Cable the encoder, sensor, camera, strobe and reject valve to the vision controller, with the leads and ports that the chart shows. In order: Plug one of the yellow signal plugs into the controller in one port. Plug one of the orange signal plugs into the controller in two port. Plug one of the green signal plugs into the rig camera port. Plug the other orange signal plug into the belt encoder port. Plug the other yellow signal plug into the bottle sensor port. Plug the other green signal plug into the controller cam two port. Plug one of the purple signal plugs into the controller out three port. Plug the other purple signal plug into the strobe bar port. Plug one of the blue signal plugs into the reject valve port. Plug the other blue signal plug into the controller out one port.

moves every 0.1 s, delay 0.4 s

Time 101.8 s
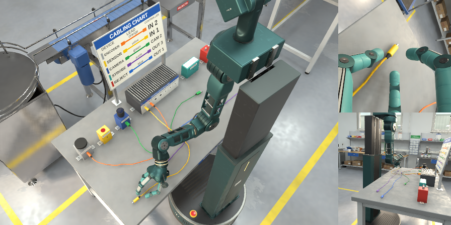C554 R470812366439559446421460545041t500471653i526515652m475515653e547777440

R498503498t500505500i495497500m504497500
R500502499t500505500i495497500m504498500
Rt500505500i495497500m504498500
Rt500505500i495497500m504498500
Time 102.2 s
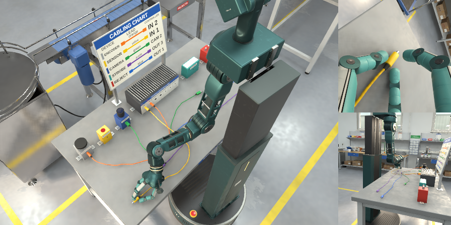C554 R465817361440558446420459545026t500480652i520512653m482511652e541776437

R500501500t500499500i495497500m499500500
R500502500i495497500
R500503500i495497500
R500504500t500499500i495497499
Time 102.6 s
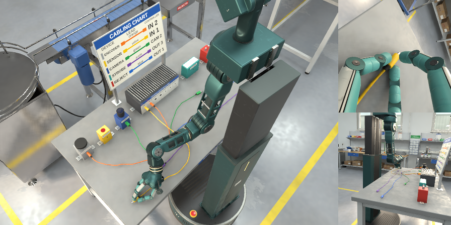C554 R464818361440558446420459545015t500486653i515508653m486508652e540776436

R500505500i495497500
R501506500t500504498i494496496m504497498
Rt500515492i481489486m518489489
R500507500t500525485i471483473m530483478
